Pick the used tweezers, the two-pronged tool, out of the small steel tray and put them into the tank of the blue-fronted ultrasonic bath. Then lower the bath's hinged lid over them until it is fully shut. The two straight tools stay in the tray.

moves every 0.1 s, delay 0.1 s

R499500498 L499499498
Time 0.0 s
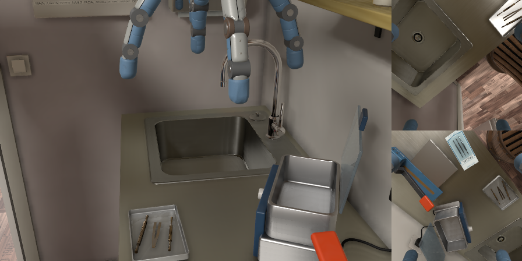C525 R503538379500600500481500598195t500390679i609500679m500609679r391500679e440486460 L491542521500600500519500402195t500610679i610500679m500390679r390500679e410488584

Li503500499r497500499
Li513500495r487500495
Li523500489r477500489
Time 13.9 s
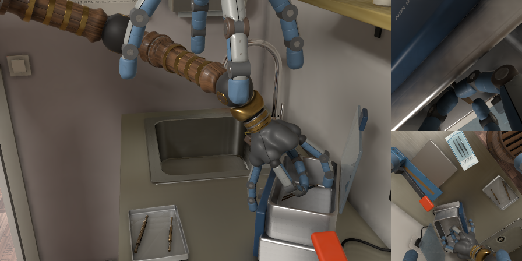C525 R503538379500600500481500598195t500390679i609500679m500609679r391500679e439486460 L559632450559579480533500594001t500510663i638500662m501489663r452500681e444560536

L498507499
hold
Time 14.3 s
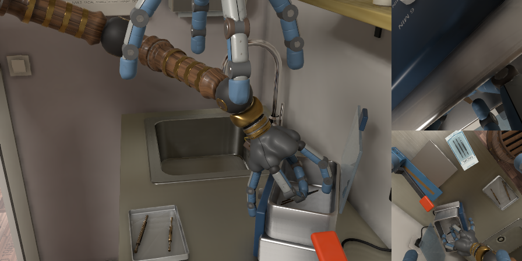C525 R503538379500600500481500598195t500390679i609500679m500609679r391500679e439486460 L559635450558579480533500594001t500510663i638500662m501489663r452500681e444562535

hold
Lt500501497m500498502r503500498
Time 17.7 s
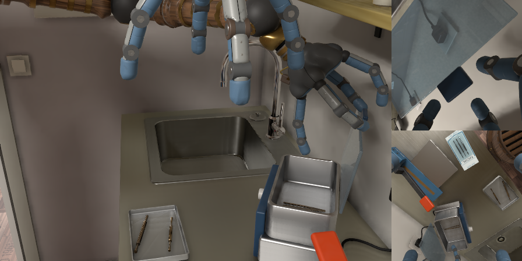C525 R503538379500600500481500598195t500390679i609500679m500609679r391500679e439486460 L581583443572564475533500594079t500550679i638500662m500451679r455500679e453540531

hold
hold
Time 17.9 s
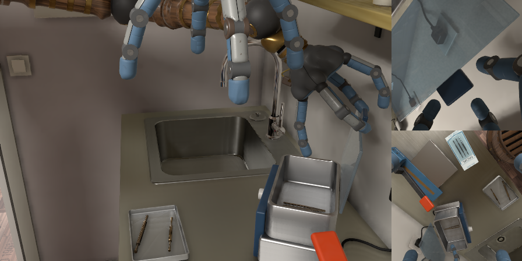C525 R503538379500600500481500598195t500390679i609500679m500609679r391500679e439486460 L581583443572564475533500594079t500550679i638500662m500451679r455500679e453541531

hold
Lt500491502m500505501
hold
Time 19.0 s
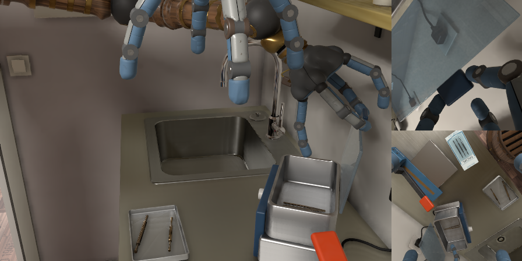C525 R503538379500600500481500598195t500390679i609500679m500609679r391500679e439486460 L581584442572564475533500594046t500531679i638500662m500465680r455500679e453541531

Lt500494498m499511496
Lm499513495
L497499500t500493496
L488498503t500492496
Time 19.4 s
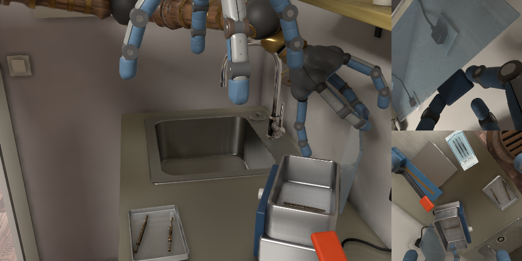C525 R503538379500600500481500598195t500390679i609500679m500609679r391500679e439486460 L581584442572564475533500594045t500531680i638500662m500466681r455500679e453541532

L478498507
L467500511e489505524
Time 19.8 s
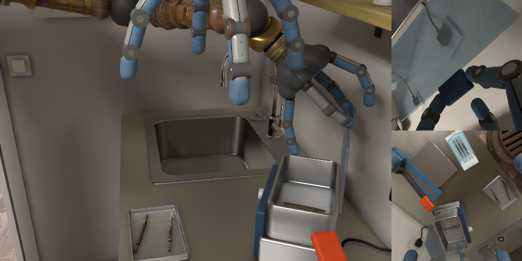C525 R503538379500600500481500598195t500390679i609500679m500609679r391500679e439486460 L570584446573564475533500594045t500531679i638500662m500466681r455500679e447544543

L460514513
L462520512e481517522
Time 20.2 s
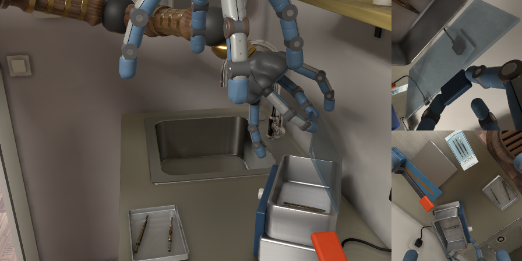C525 R503538379500600500481500598195t500390679i609500679m500609679r391500679e440486460 L554591452573564475533500594045t500530679i638500662m499466681r455500679e438552554

L471532509
L475536508e482523509
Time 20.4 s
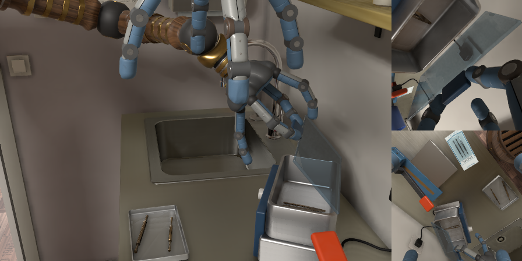C525 R503538379500600500481500598195t500390679i609500679m500609679r391500679e440486460 L548595454573564475533500594045t500530679i638500662m499466681r455500679e436555555

L480538506e483522506
L485535504e486521501
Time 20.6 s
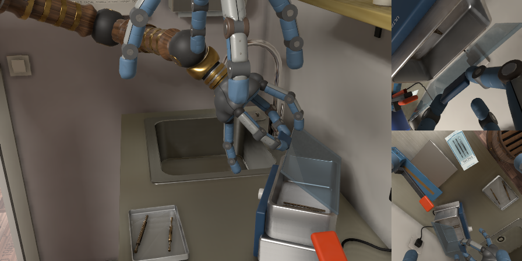C525 R503538379500600500481500598195t500390679i609500679m500609679r391500679e440486460 L542605456573564474533500594045t500530679i638500662m499466681r455500679e429563559

L490531503e490518498
L494525502e494513497
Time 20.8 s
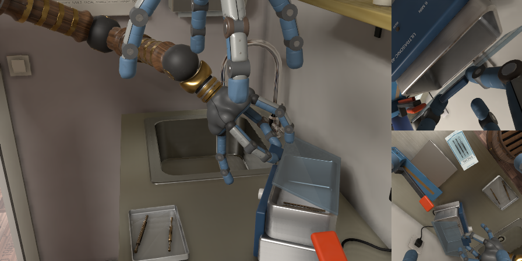C525 R503538379500600500481500598195t500390679i609500679m500609679r391500679e440486460 L540611457573564474533500594045t500530679i638500662m498466681r455500679e427566559

L497518501e497509497
L498511500e499505497
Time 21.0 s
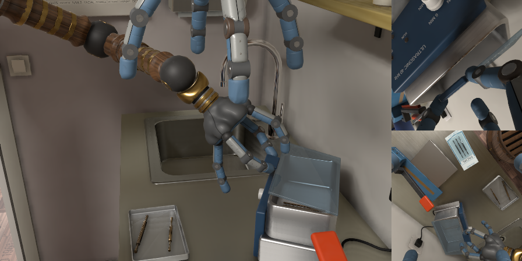C525 R503538379500600500481500598195t500390679i609500679m500609679r391500679e440486460 L538618457572564474533500594045t500530679i638500662m498466681r455500679e424570559

L499507500e501502497
L499504500
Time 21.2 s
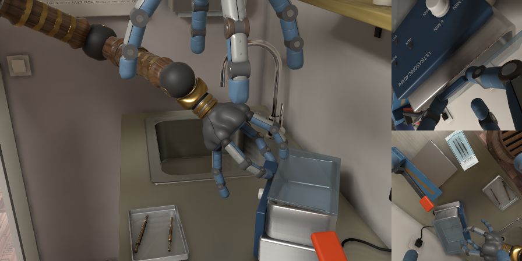C525 R503538379500600500481500598195t500390679i609500679m500609679r391500679e440486460 L538620457573564474533500594045t500530679i638500662m498466681r455500679e424571559

L499503499
hold
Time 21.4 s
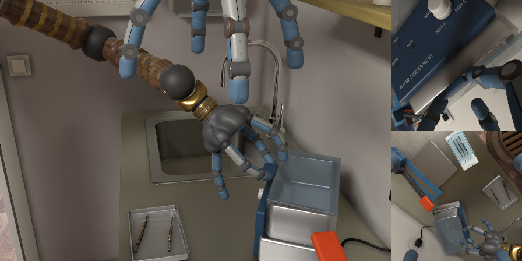C525 R503538379500600500481500598195t500390679i609500679m500609679r391500679e440486460 L538621457573564474533500594045t500530679i638500662m498465681r455500679e424571558

L499501500
hold
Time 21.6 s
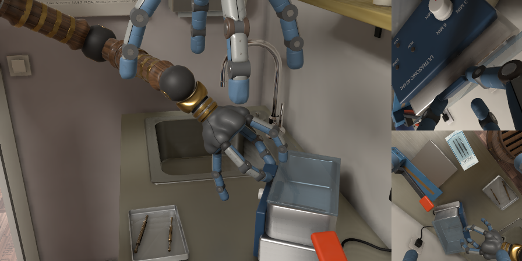C525 R503538379500600500481500598195t500390679i609500679m500609679r391500679e440486460 L538622457572564474533500594045t500530679i638500662m498466681r455500679e424572558

L500501499
hold
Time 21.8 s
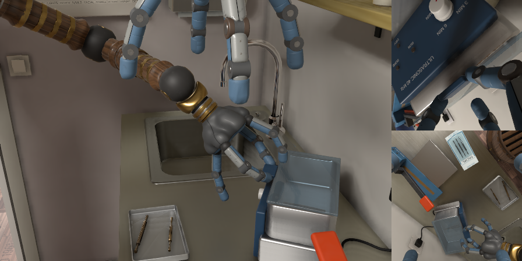C525 R503538379500600500481500598195t500390679i609500679m500609679r391500679e440486460 L538622457572564474533500594045t500530679i638500662m498465681r455500679e424572558

L499500500
L499500500
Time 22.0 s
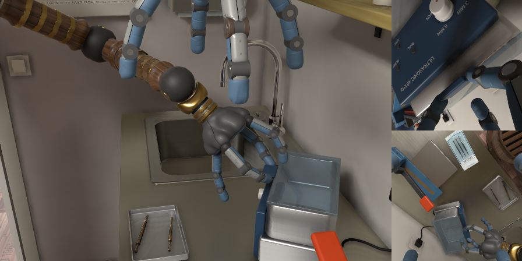C525 R503538379500600500481500598195t500390679i609500679m500609679r391500679e440486460 L538622457572564474533500594045t500530679i638500662m498465681r455500679e424572558

L500501499
hold
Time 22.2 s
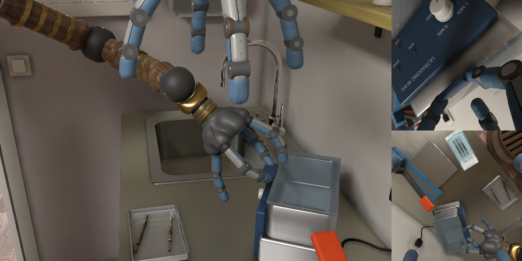C525 R503538379500600500481500598195t500390679i609500679m500609679r391500679e440486460 L538623457572564474533500594045t500530679i638500662m498465681r455500679e424572558

L499500500
hold
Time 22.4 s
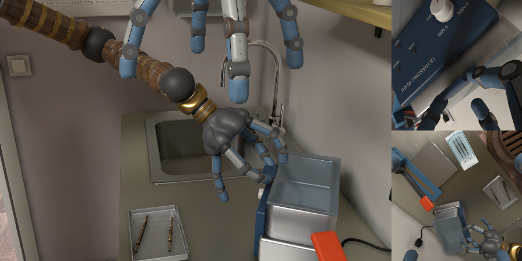C525 R503538379500600500481500598195t500390679i609500679m500609679r391500679e440486460 L538623457572564474533500594045t500530679i638500662m498465681r455500679e424572558

hold
Lt500509499m500494500
Lt500507498m500495499
L500500499t500507497m500494499
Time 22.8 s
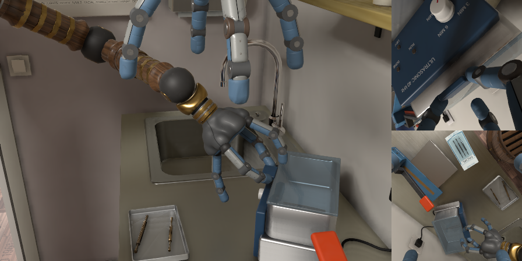C525 R503538379500600500481500598195t500390679i609500679m500609679r391500679e440486460 L538623458572564475533500594051t500533678i638500662m498463680r455500679e423572558

Lt500510499m500494499
Lt500514502m501493500
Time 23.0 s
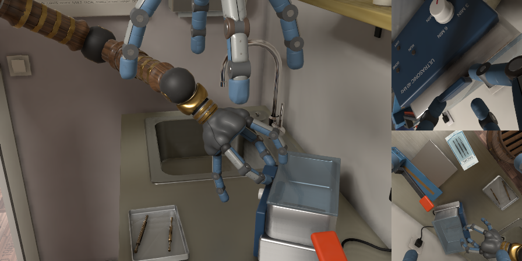C525 R503538379500600500481500598195t500390679i609500679m500609679r391500679e440486460 L538623458572564475533500594056t500537677i638500662m498461680r455500679e423572558

Lt500517503m501493500
Lt500515502m502493500
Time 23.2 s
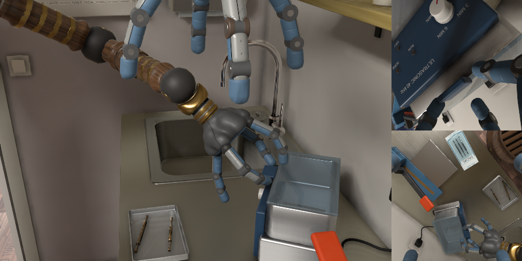C525 R503538379500600500481500598195t500390679i609500679m500609679r391500679e440486460 L538623458572564475533500594068t500545677i638500662m498457679r455500679e424572558

Lm501493500
Lm501493499
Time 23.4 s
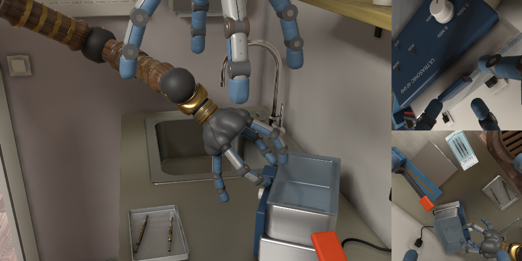C525 R503538379500600500481500598195t500390679i609500679m500609679r391500679e440486460 L538623458572564475533500594086t500557679i638500662m499452679r455500679e424572558

Lm500492499
Lm500492500
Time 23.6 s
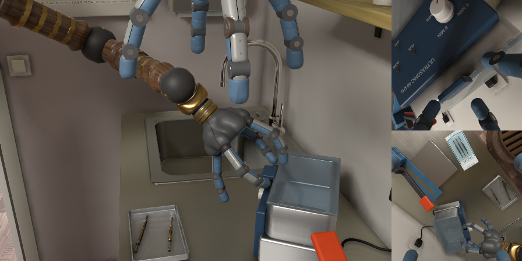C525 R503538379500600500481500598195t500390679i609500679m500609679r391500679e440486460 L538623458572564475533500594091t500559679i638500662m500449679r455500679e424572558

hold
L498498499
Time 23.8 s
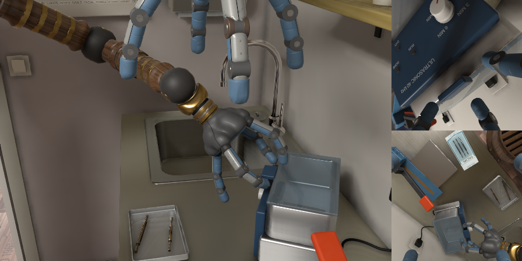C525 R503538379500600500481500598195t500390679i609500679m500609679r391500679e440486460 L538623457572564475533500594097t500560679i638500662m500443679r455500679e424572558

L492492501
L486485504
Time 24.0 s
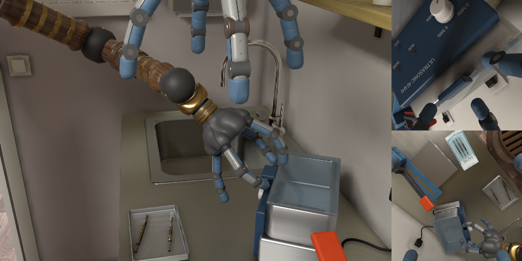C525 R503538379500600500481500598195t500390679i609500679m500609679r391500679e440486460 L538623457572564475533500594099t500560679i638500662m500441679r455500679e424572558

L480476506e495490514
L476469507e494486517
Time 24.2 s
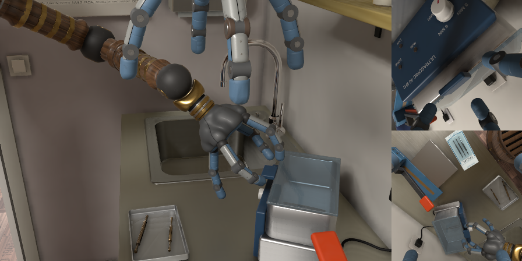C525 R503538379500600500481500598195t500390679i609500679m500609679r391500679e440486460 L534619459573564475533500594099t500560679i638500662m500441679r455500679e421571562

L475464506e495484516
L478461506e497482515
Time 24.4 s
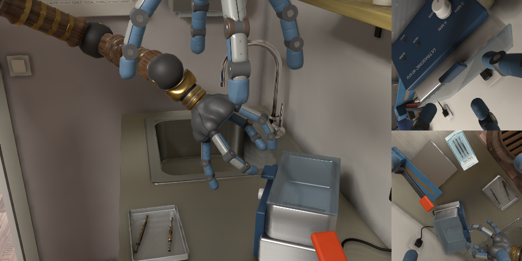C525 R503538379500600500481500598195t500390679i609500679m500609679r391500679e440486460 L529611461573564475533500595099t500560679i638500662m500441679r455500679e419567566

L481464505e498483513
L484470503e499485510
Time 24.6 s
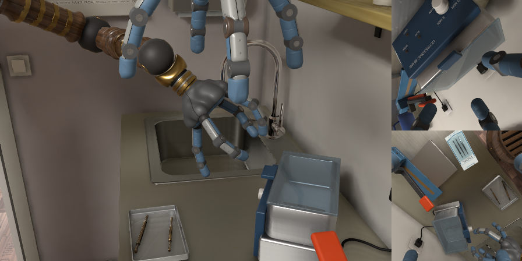C525 R503538379500600500481500598195t500390679i609500679m500609679r391500679e440486460 L524603463573564475533500595099t500560679i638500662m500441679r455500679e419564569

L488478502e500488507
L492484501
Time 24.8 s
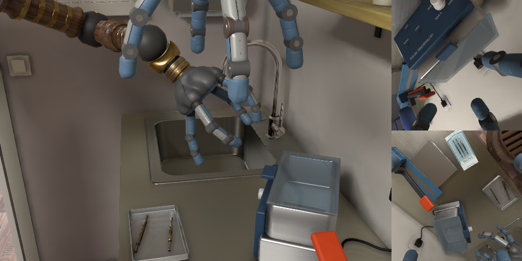C525 R503538379500600500481500598195t500390679i609500679m500609679r391500679e440486460 L522599463573564475533500594099t500560679i638500662m500441679r455500679e418562570

hold
L499497499
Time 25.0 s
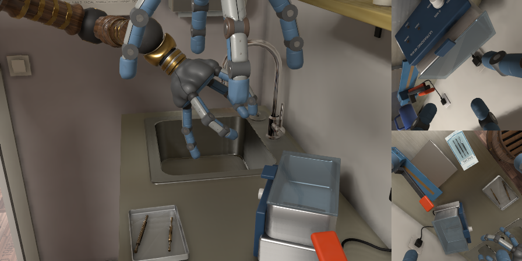C525 R503538379500600500481500598195t500390679i609500679m500609679r391500679e440486460 L520595464572564475533500594099t500560679i638500662m500441679r455500679e418560572

hold
L499499498
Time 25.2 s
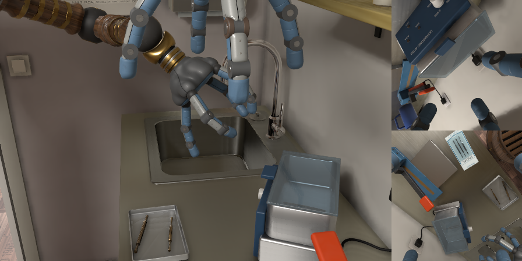C525 R503538379500600500481500598195t500390679i609500679m500609679r391500679e440486460 L520595464572564475533500594099t500560679i638500662m500441679r455500679e418560572

hold
hold
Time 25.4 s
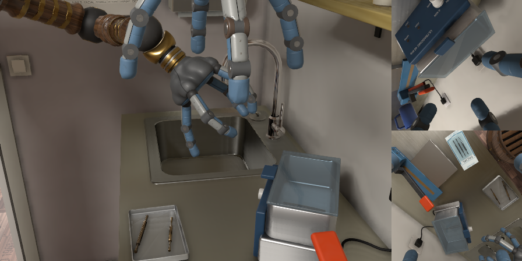C525 R503538379500600500481500598195t500390679i609500679m500609679r391500679e440486460 L520594464572564475533500594099t500560679i638500662m500441679r455500679e418560572

hold
L499499498
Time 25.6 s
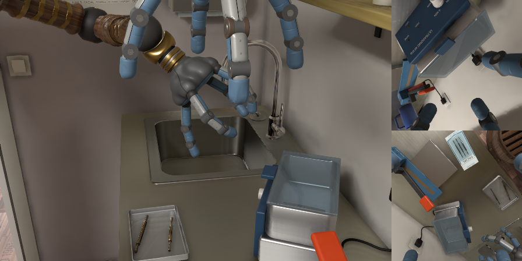C525 R503538379500600500481500598195t500390679i609500679m500609679r391500679e440486460 L520595464572564475533500594099t500560679i638500662m500441679r455500679e418560572

hold
L499499498
